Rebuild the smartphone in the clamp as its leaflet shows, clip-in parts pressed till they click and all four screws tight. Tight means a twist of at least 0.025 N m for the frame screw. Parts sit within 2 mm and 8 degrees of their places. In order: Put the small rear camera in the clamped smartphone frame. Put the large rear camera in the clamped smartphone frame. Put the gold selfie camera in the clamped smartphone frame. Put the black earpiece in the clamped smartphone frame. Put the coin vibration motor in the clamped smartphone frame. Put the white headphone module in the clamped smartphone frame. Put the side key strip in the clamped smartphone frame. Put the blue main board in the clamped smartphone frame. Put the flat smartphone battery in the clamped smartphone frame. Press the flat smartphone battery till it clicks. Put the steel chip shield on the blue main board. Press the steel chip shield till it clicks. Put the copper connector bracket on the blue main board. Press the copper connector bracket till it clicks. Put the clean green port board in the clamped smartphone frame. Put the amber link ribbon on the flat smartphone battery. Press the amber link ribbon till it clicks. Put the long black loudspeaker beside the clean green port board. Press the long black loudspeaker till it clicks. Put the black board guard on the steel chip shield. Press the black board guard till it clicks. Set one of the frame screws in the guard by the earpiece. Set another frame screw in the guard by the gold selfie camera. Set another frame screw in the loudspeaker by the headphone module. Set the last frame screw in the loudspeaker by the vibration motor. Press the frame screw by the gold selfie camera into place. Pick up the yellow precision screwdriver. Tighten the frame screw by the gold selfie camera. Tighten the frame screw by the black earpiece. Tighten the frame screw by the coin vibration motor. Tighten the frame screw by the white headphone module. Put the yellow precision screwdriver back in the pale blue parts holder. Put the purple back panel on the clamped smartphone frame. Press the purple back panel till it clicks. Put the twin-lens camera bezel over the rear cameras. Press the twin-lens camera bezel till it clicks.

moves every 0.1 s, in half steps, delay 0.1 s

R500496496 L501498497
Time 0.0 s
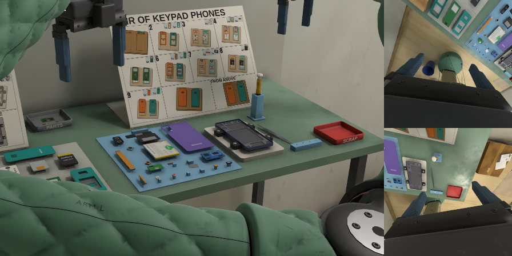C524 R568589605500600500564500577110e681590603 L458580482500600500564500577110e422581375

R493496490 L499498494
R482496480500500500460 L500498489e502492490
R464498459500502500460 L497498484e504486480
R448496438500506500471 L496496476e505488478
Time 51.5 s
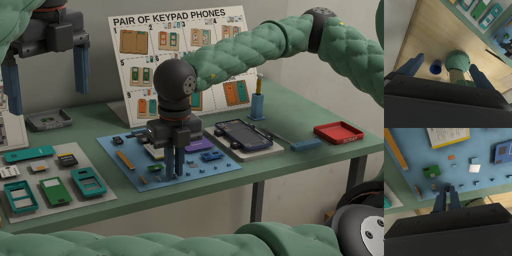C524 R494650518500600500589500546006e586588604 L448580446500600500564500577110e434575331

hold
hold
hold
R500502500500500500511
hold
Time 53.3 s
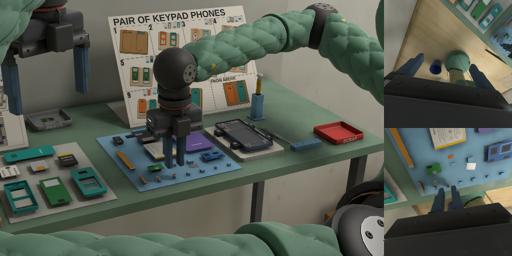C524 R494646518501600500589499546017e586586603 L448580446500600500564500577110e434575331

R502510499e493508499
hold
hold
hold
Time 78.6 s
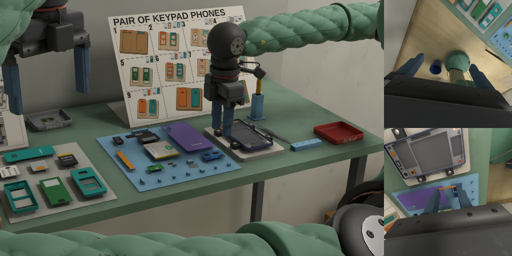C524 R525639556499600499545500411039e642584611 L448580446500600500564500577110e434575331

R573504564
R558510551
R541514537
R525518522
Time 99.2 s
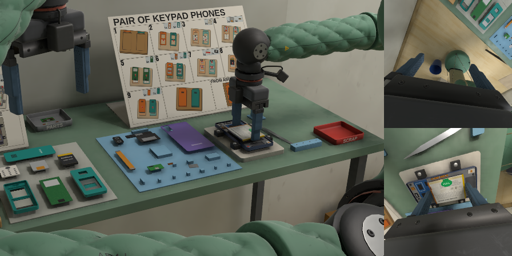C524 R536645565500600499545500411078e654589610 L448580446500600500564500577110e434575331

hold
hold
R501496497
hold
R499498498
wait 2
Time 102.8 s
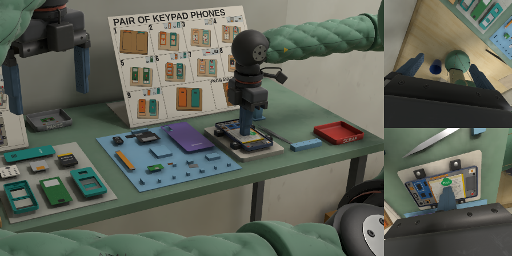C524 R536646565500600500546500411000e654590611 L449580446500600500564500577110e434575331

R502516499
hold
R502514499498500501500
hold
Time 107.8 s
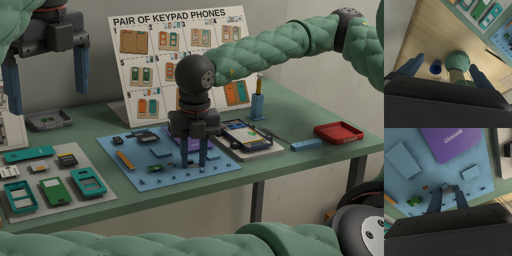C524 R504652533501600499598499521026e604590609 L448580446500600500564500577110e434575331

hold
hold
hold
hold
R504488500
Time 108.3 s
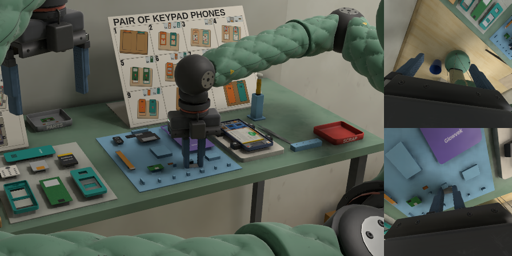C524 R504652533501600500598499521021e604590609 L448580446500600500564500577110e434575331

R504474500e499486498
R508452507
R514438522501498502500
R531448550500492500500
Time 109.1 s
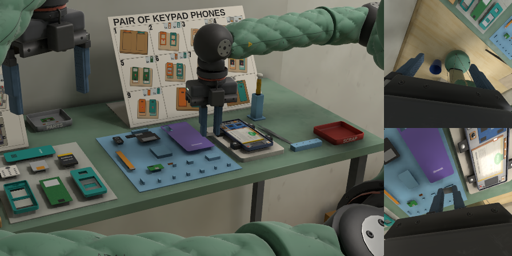C524 R516639553500600499595500532021e628587612 L449580446500600500564500577110e434575331

R557498593500486500500e589522502
R555500589500486500500e581524499
R555504587502486499500e578522498
R545508570502488499500
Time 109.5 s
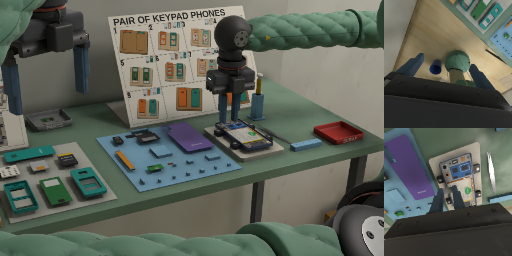C524 R530640575500600500590500543021e649591611 L449580446500600500564500577110e434575331

R533512553500492500500
R522516534
R512516517
R504512505502500499500
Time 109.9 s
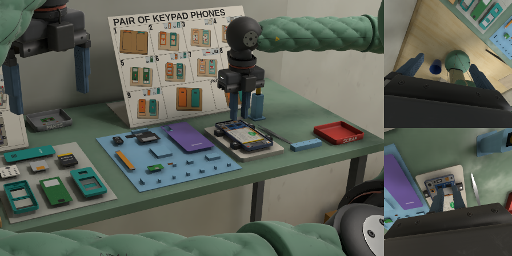C524 R534644582500600499589500545021e656594611 L449580446500600500564500577110e434575331

R503508501
hold
hold
hold
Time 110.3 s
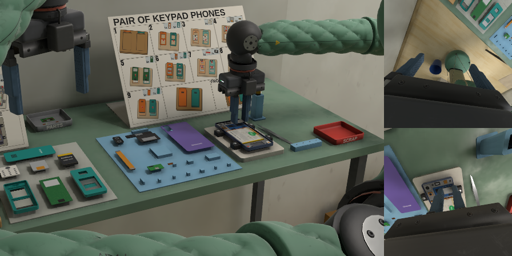C524 R534645582501600500589500545021e657595611 L449580446500600500564500577110e434575331

hold
R499498498
R498498496
hold
hold
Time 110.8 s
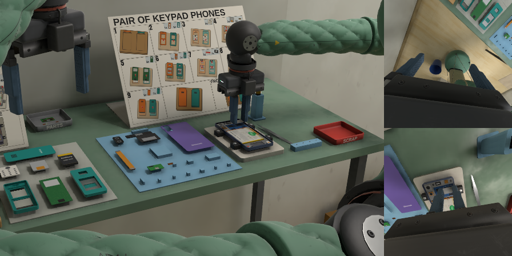C524 R533645582501600500589500545021e656595611 L448580446500600500564500577110e434575331

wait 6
R502500499
R502502499
R502504499
R502502499500500500504
hold
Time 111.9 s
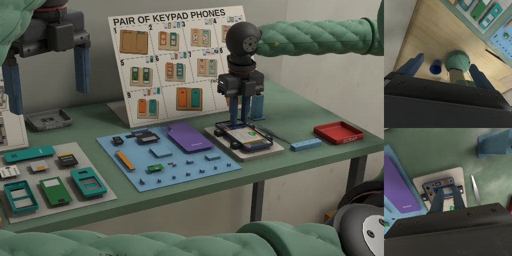C524 R534646582501600500589500545021e656595611 L448580446500600500564500577110e434575331

hold
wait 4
R501496497500500500475
hold
hold
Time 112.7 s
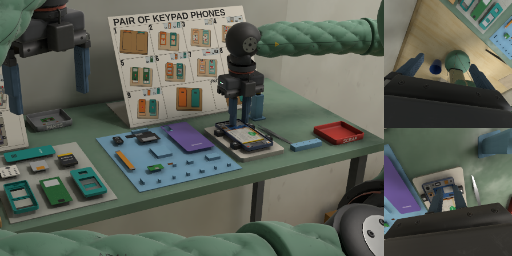C524 R533646582501600500589500545006e656595611 L448580446500600500564500577110e434575331

hold
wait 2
R502498499
R502504499
R502512499
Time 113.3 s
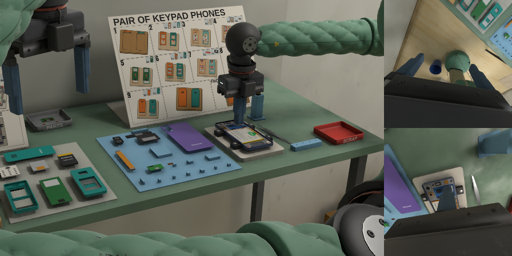C524 R533646582501600500589500545000e656596611 L448580446500600500564500577110e434575331

R502512499
R502516499
hold
hold
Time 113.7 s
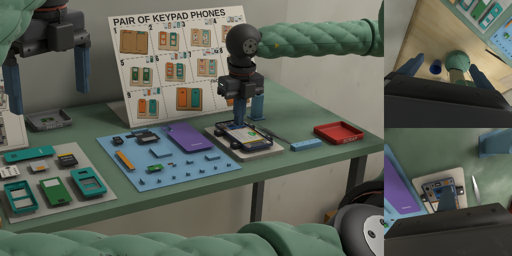C524 R533647582500600500589500545000e656596611 L449580446500600500564500577110e434575331

R502504499
R499492498500500500521
R490472487e477484502
R478454470e462474504
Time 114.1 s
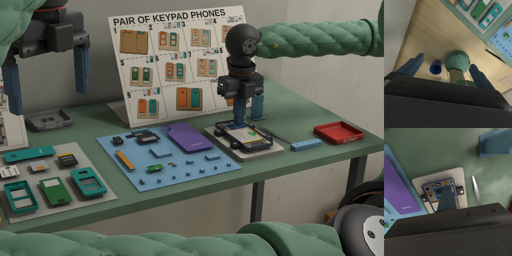C524 R533646582501600500589499545002e654595611 L448580446500600500564500577110e434575331

R458458446e433474506
R442476430e407482507
R433490423e397482505
R431496424
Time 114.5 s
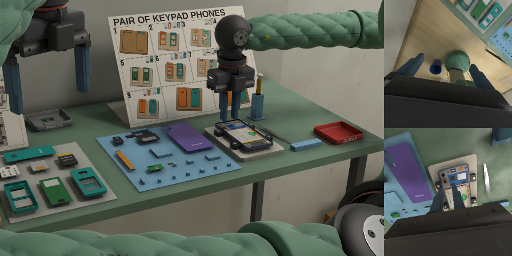C524 R522639569501600500589499545021e638589612 L449580446500600500564500577110e434575331

R433498423
R434498422
R435498424e397490489
R434498422498498501500e394488484
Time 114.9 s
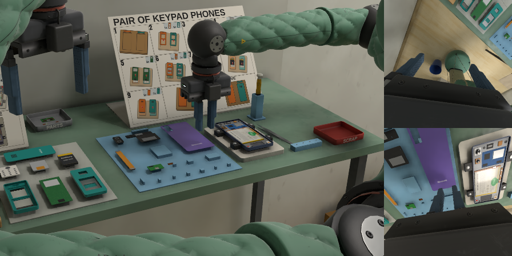C524 R507639553501600500589499545021e616586611 L448580446500600500564500577110e434575331

R436504426e397494480
R442514434e405504479
R458526451e426512483
R478532470
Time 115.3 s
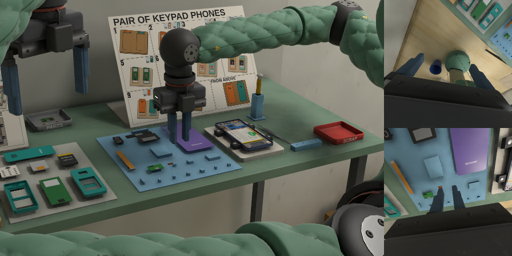C524 R493642537501600500589499546021e596585607 L448580446500600500564500577110e434575331

R492528488
R501520497501500502500
R504514500
R503508501
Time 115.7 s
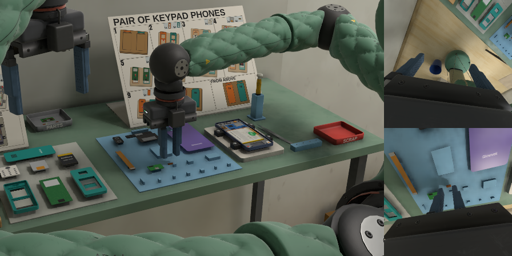C524 R491648535501600500589499546021e594588607 L448580446500600500564500577110e434575331

R503504501
hold
hold
hold
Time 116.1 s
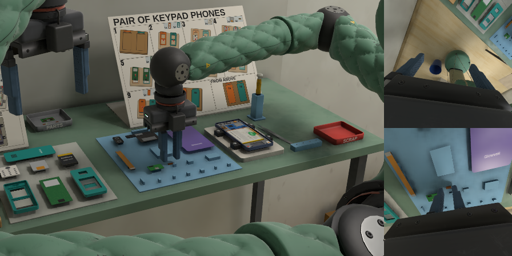C524 R491649535501600500589500546021e594588607 L448580446500600500564500577110e434575331

R502496499
hold
R503496501
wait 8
R503504501
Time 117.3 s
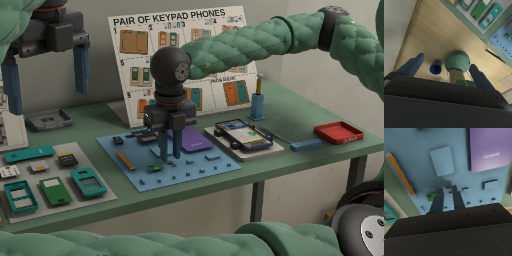C524 R491649535501600500589500546021e594588607 L448580446500600500564500577110e434575331

R503510501500502500500
R504512500
R504510498
R502506499
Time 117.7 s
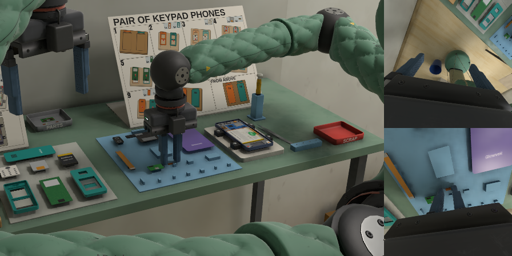C524 R491652535501600500589499545021e594590607 L448580446500600500564500577110e434575331

R503504501
R503500501
hold
R502498499500502500489
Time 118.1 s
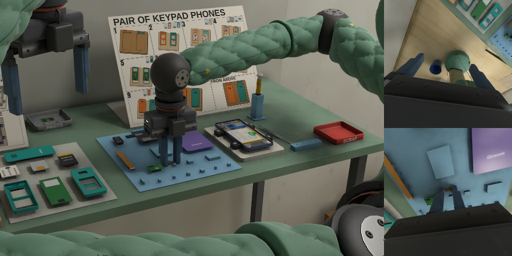C524 R491652535501600500589499545021e594590607 L448580446500600500564500577110e434575331

hold
hold
hold
hold
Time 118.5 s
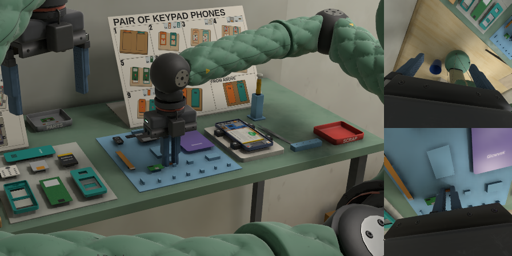C524 R491652535501600500590499544012e594590607 L448580446500600500564500577110e434575331

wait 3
R503500501
hold
hold
R503490501
R505476502
R509454505
R516440511e516476502
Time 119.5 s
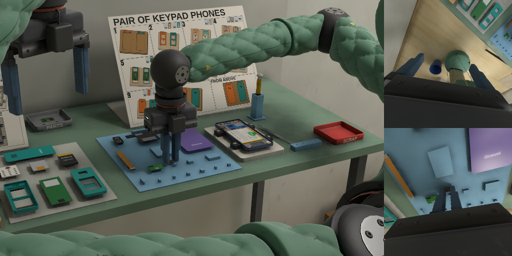C524 R492646536501600500590499544012e595588607 L448580446500600500564500577110e434575331

R537448534e546482510
R560464556e576496518
R572480568e590510521
R575492569500498500500e593512517
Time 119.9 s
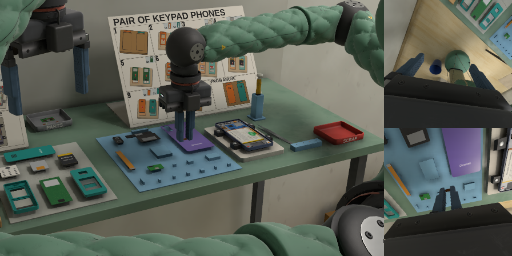C524 R502639546500600500590500544012e611585610 L449580446500600500564500577110e434575331

R576498571e596516514
R574496568e592518509
R574496568e595516506
R575498569
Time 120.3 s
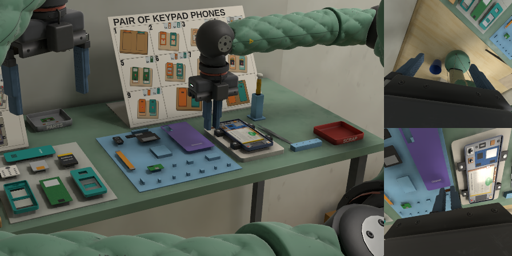C524 R519639562500600500589500545012e635588612 L448580446500600500564500577110e434575331

R572502568
R570506567
R556510552
R540512535
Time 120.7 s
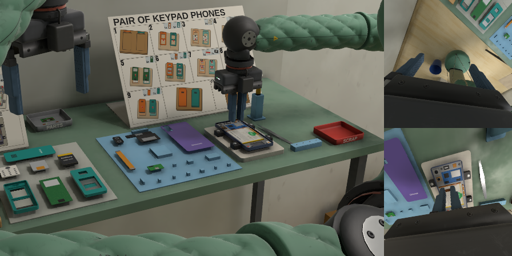C524 R533641575500600500589500545012e654593611 L449580446500600500564500577110e434575331

R522514521e521504497
R513516510e506506499
R506510504e498506501
R503508501
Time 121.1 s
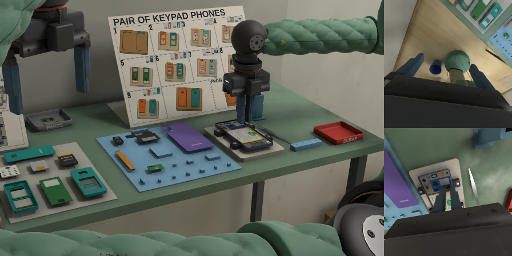C524 R537645579500600500589500545012e659595610 L448580446500600500564500577110e434575331

hold
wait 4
R501498497
hold
R501496497
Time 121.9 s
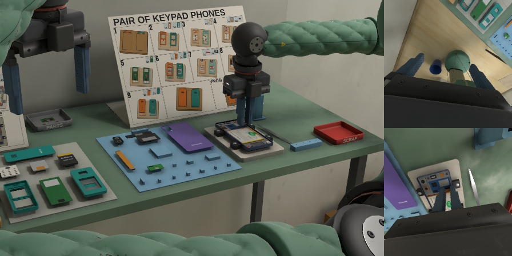C524 R537645578500600500589500545012e658595610 L448580446500600500564500577110e434575331

hold
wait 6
R502502499
R502504499
R502504499
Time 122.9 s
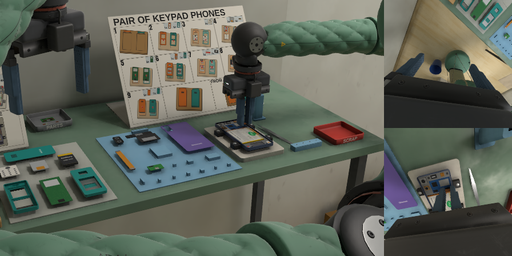C524 R537646578500600500589500545012e658595610 L448580446500600500564500577110e434575331

R501502497500500500504
hold
hold
hold
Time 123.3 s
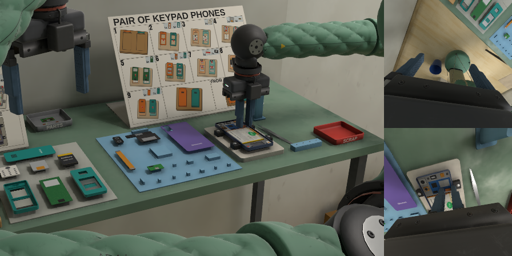C524 R537646578501600500589499545016e658595610 L448580446500600500564500577110e434575331

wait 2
R499496503
R498496505500498500484
R500496504
hold
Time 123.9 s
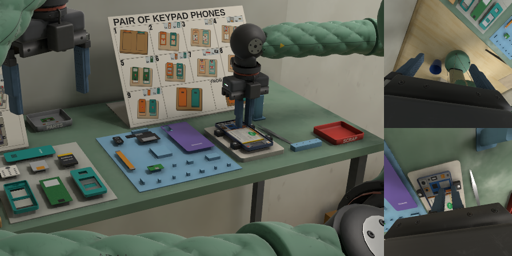C524 R536646579501600500589499546008e658595610 L448580446500600500564500577110e434575331

hold
R502498499
R502506499
R501512497
